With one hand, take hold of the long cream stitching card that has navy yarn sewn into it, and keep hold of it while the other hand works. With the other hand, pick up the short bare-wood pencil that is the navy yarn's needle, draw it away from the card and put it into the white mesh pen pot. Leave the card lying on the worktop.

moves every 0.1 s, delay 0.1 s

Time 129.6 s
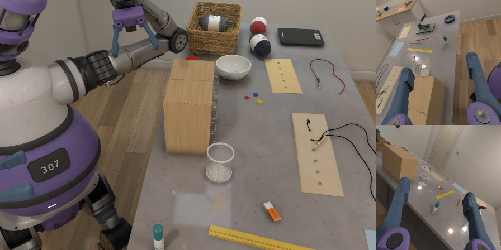C541 R424628365588507548548486413100e341697342 L464619465523550416403509478100e485651552

hold
R500498500 L500498500
R500492500e500492500 L500492500e500492500
R500484500e500484500 L500484500e499484501
R500477500e501478499 L499478500e502478498
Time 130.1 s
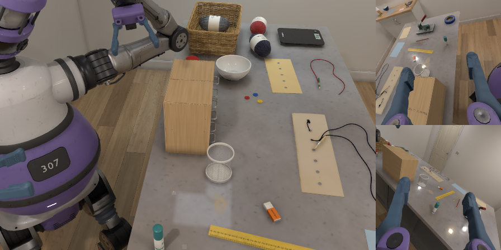C541 R424624365588507548548486414100e341693342 L464615465523550416403510479100e485647552

R500475500e501476498 L500475500e505475496
R500477500e500477499 L500476500e503476498
R500479500e500479500 L500479500e500479500
R500479500e500479500 L500479500e500479500
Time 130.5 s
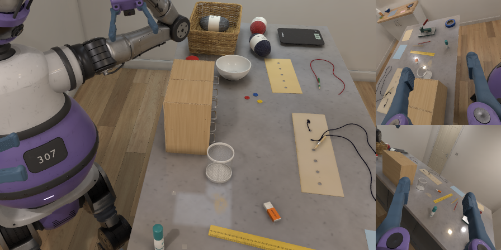C541 R424614365588507548548486414100e342683341 L464604465523550416403510479100e487637551

R500479500e500479500 L500479500e500479500
R500480500e500480500 L500480500e499480501
R500483500e499483501 L500483500e497484503
R500490500e497488504 L500490500e493490506
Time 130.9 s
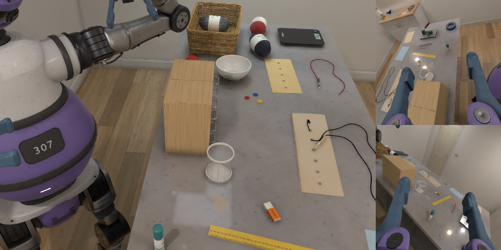C541 R424605365588507548548486414100e341674342 L464595465523550416403510478100e486628551

L500497500
hold
hold
hold
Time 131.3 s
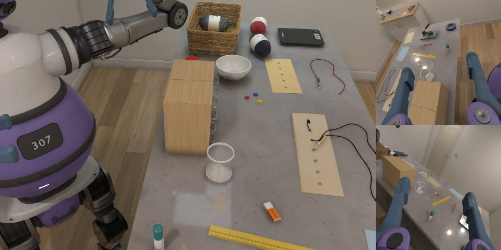C541 R424604365588507548548486413100e341673342 L464594465523550416403509478100e485627552

hold
hold
R500499500
L501499499
L502499499499500501500
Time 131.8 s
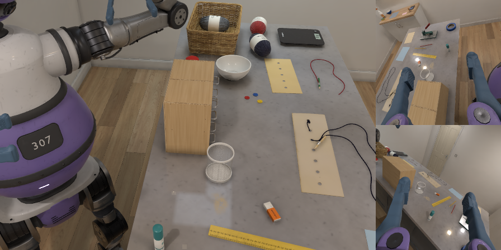C541 R424604365588507548548486414100e341673342 L464594465523550416403510478100e485627552

L502499499
L503498499499499502500e502500498
L504498498499499502500e504500496
L505498497499500502500e504503497
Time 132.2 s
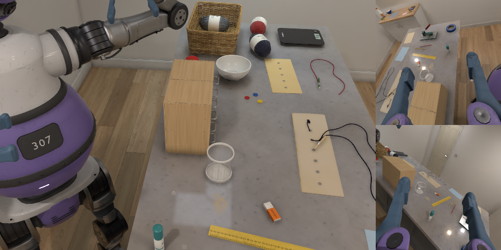C541 R424604365588507548548486413100e341673342 L466594465523549416403507478100e485628552

L505498497498500503500
L506497497498499503500
L507497497498499503500e502501497
L507497496498499504500e504501495
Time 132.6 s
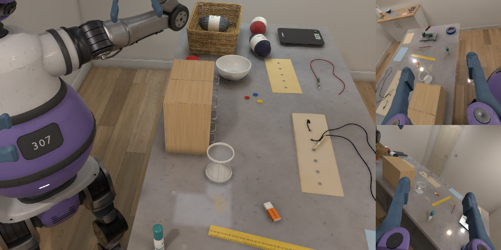C541 R424604365588507548548486413100e341673342 L468592463521548415403501477100e486629551

L508497495498499504500e503502497
L509497495498499504500e502502498
L510497495497498504500e503503496
L511497494497498505500e504503495
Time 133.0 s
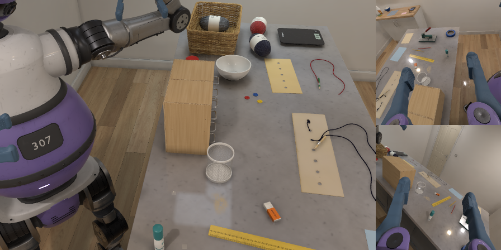C541 R424604365588507548548486413100e341673342 L472591461520546413403494475100e488630550

L512497493498499505500e503502497
L512497492498499505500e503501497
L513498492497498505500e503503496
L514498492497498506500e504504495
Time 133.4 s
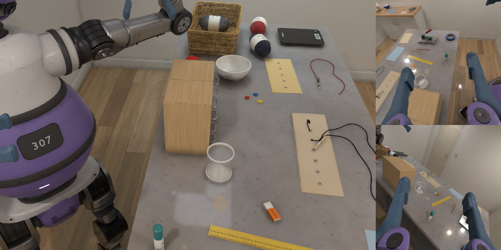C541 R424604365588507548548486413100e341672342 L478590458518544412405485474100e489631548

L515499491497498506500e503502495
L515500490498497505500e505503495
L516500490498497506500e505502494
L516500489498498506500e505502494
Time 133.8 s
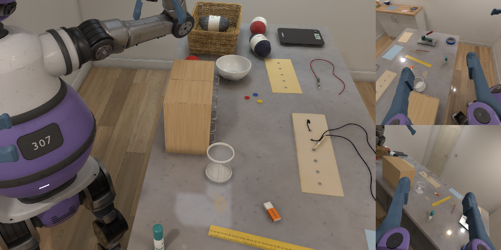C541 R424604365588507548548486413100e341673342 L485589453517543411408475471100e491632546

L517502488498497506500e505503494
L518502488498497505500e504501494
L518503487499497505500e505501494
L518505486499497506500e505502494
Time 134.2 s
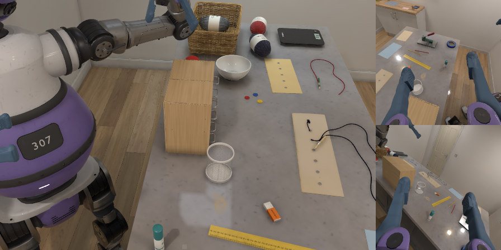C541 R424604365588507548548486413100e341672342 L493591448516542411411467468100e493632543

L518505486499496506500e505501494
L519506486500496505500e505501495
L519507485500496505500e506500492
L519509484500496505500e505499493
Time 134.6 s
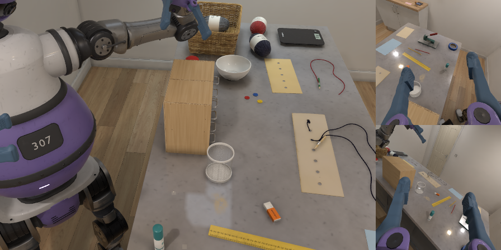C541 R424604365588507548548486413100e341672342 L501593441517543412417459463100e496632540

L520510484500496504500e504500495
L520512485501495504500e505500493
L520512485501495504500e505499493
L519513485501495504500e504499495
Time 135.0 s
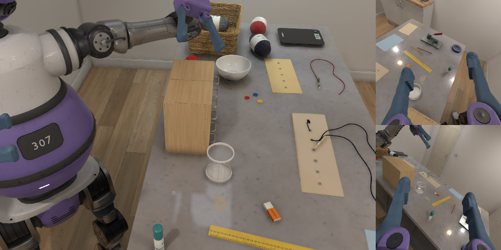C541 R424604365588507548548486413100e341672342 L510598434520546413422454457100e498631537

L520515485502495503500e505499493
L520516486502495503500e505499492
L520517486502495503500e504500495
L520518487502495502500e503498496
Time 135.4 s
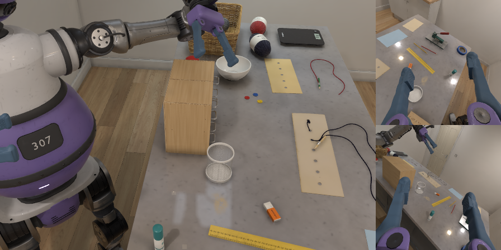C541 R424604365588507548548486413100e341673342 L520606428524550417428451450100e500630534

L520518488503494501500e504497494
L520519489503494501500e504495493
L520519490503494501500e503495496
L520521492503494501500e502495498
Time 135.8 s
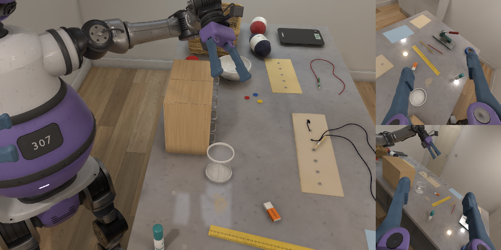C541 R424604365588507548548486413100e341672342 L529614423530554422434452442100e501629532

L520521493503494500500e502495498
L520521495504494500500e503495496
L520521496504495499500e502495498
L520522498504494499500e502494498
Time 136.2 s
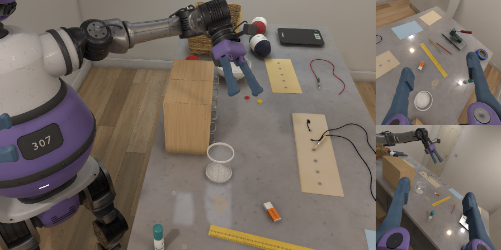C541 R424604365588507548548486413100e341673342 L538623420537558428439456434100e502627531

L520522500504494499500e502494498
L520521501504494498500e502495499
L519521503505494498500e502496499
L519520504505495498500e502496499
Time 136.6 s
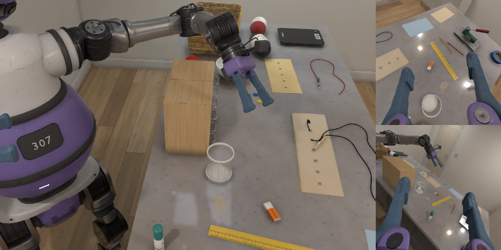C541 R424604365588507548548486413100e341673342 L547633421545562436445462425100e503625530

L519521505504495498500e501496500
Re499500500 L518520507504495498500e500495500
L518519509504495498500e500495501
Re499499500 L518518510504495497500e500496500
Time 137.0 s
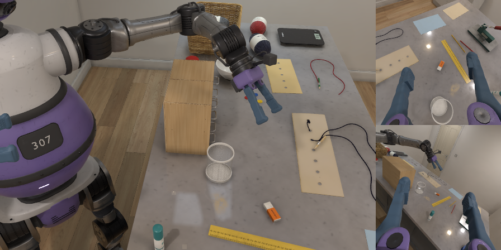C541 R424604365588507548548486413100e340672342 L555642424551565443450469419100e503623530

Re499500499 L517519510505495497500e500496500
L517518511505495498500e499497499
Re500499499 L516517511504496498500e500496501
L515516512504496497500e498497501
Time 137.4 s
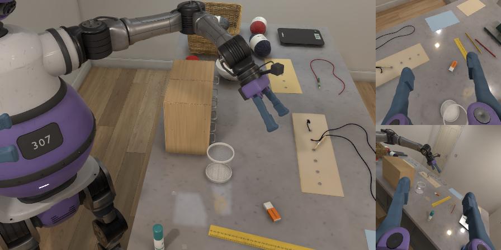C541 R424604365588507548548486413100e340672342 L563650429557567452455476414100e503621530

L514514513504496497500e498498501
L514515513504496498500e499497501
Re503502501 L514514514504496498500e499496501
L512513514504497498500e498497502
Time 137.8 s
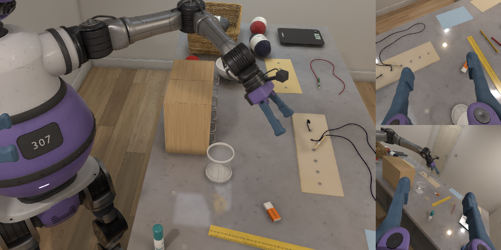C541 R424604365588507548548486414100e341672342 L569657435562567459459483410100e503620530

L511511513504497498500e498497502
L510512513504497498500e499498501
L509511512503498498500e499499501
L509510512503498498500e499499501
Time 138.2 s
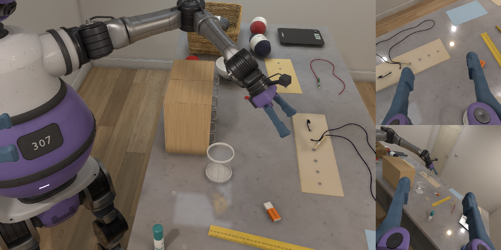C541 R424604365588507548548486414100e341673342 L574662440566567465462489408100e502619531

L509508511503498498500e499498501
L507508510502498499500e499498501
L506507510502498499500e499499501
L506507509502498498500e499499501
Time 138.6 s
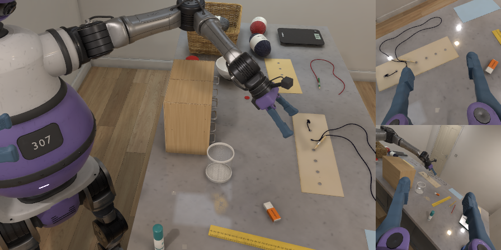C541 R424604365588507548548486413100e341673342 L577666445568567470465494407100e502618532

L505506508502499499500e499499501
L504504507502499499500e499498501
L504504506
L503503504501499499500
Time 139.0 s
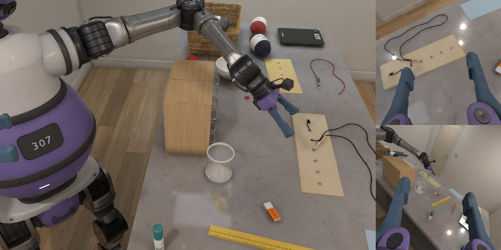C541 R424604365588507548548486413100e341673342 L579668448570566473466497406100e502618532

L502503504
L501502503501500500500
hold
hold
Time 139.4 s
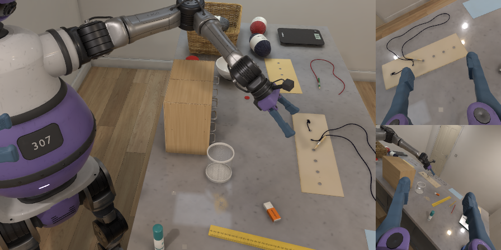C541 R424604365588507548548486413100e341673342 L580669450570566474467498406100e501618532

hold
L509508498500499500497
L518517495501497501490
L526525493502496502500e514497471
L532531491502495502485e516506464
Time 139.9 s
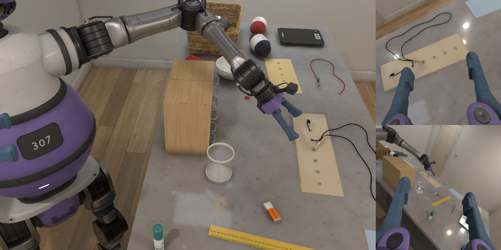C541 R424604365588507548548486413100e341673342 L585674448570567477470499405092e505616524

R500500500 L535535491501495502500e516511459
L535535491501495502494e514513456
L535534491501495502500
L533533491501495502497
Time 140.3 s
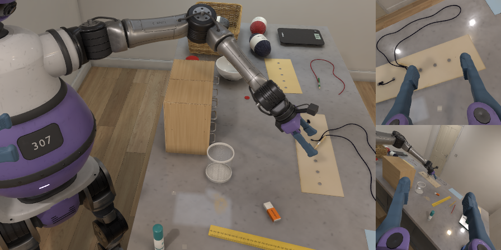C541 R424604365588507548548486413100e341673342 L601689444569571484477500403078e512622504

L525528493501496501500
L517522496501498500500
L509517499
L504516500
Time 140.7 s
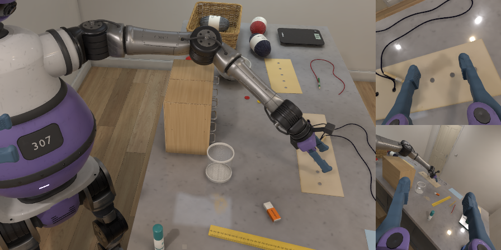C541 R424604365588507548548486413100e341673342 L611701442568572488482501402075e513630490

L501516500
L500515499
L500509500
hold
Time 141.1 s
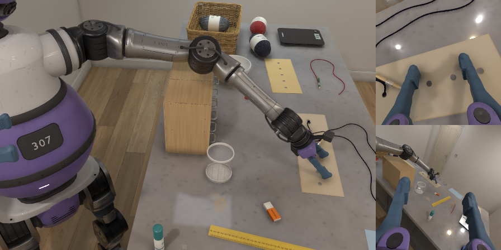C541 R423604365588507548548486413100e341673342 L611706442569571488482501402075e512634487

hold
hold
hold
hold
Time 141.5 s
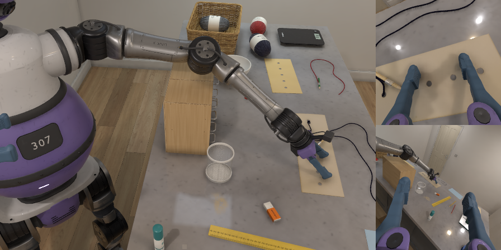C541 R423604365588507548548486413100e341673342 L611706442569571488482500402075e512634487

hold
hold
hold
hold
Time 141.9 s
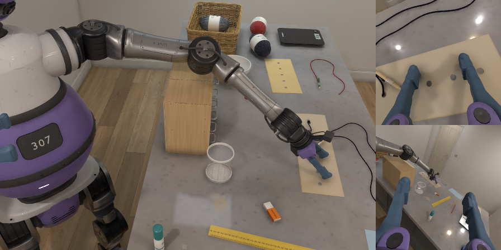C541 R423604365588507548548486414100e341673342 L611706442569571488482500402075e512634487

hold
hold
hold
R510507503500501501500 L494507499502503505500
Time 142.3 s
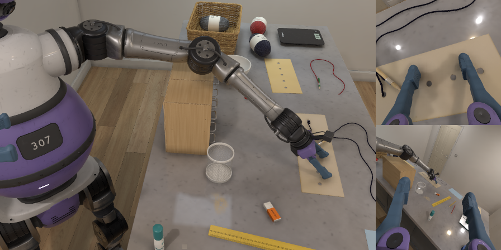C541 R423604365588507548548486414100e341673342 L611706442569571488482500402075e512634487

R519515507500502503496 L488507498503506508500
R529522512500503505500 L485507498503507509500
R536528515500503506493 L484507498503508510500
R539531517500504506500 L484507498503509510500
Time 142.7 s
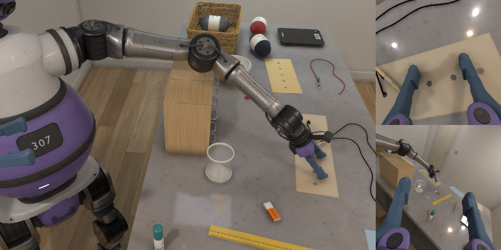C541 R433611369589511545546488412093e345675345 L607706441561578485474501403075e512632490

R540532517500505506496e518509513 L484507498504509510500
R541533517499504506500e521509514 L483507499504509510500
R541533517499504506497e521508514 L483507499504508510500
R541533517500505506500e521506515 L483507499505508510500
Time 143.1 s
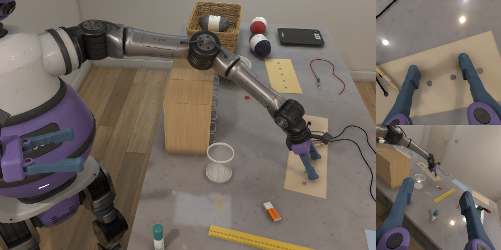C541 R450626377590520540542491410086e353678351 L601707440548586481463501407075e512631492

R540533516500505507497e522505516 L484507499505508510500
R540533516500505507500 L484507500505508510500
R540532517500504506497 L483507500506509510500
R541533517499504506500 L482507501506509509500
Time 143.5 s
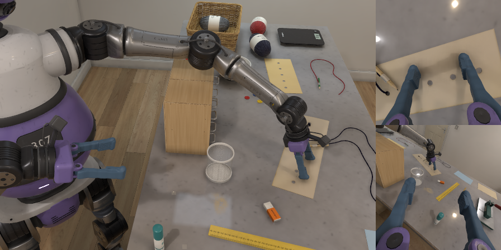C541 R468640385590529533536495407080e363680358 L594707440534593483453501412075e512631491

R541533517499505506497 L481507501505509509500
R540532517500505506500 L480507502506509508500
R540533517500505507497 L480507502506509508500
R541533516500505507500 L481507503506508508500
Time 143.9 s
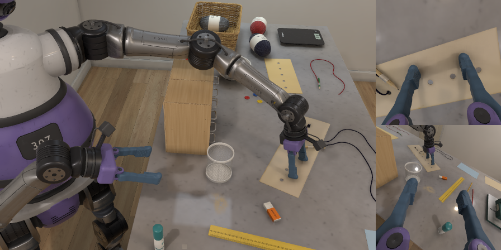C541 R485654392589537527531497405074e374680367 L587707440521597486442501418075e513630491

R540532517500504506497 L481507503506508507500
R538531517500504506500e524487511 L480507503506508507500
R535528515499504505500e522479500 L481507504506508507500
R527522510499503504500e518479496 L483507504506507506500
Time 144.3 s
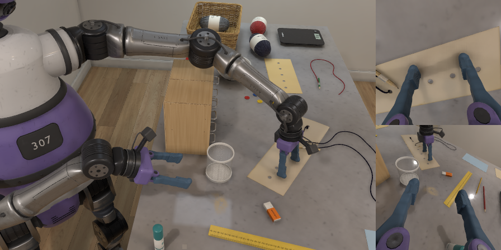C541 R502668400586545522525500403071e384674372 L579708441510599492434501425075e513629492

R517515506500502503500e512484497 L485506504505505505500
R509507503e506491498 L490506504503503503500
hold
hold
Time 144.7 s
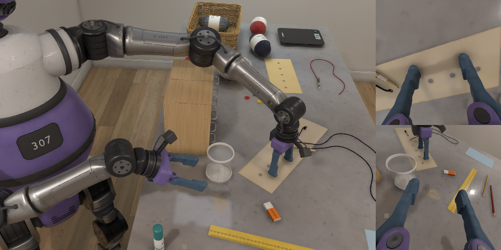C541 R509673403585548520523500403071e388670371 L575708442505600496430501429075e513629492

L498506501501501501500
hold
hold
R501502499
hold
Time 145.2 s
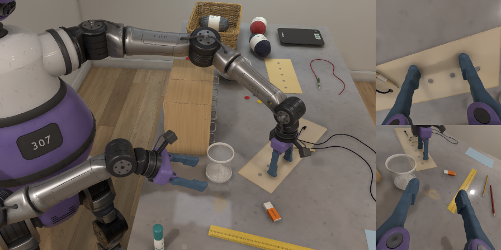C541 R509673403585548520523500403071e388670371 L575708442505600496430501429075e513629492

hold
hold
hold
hold
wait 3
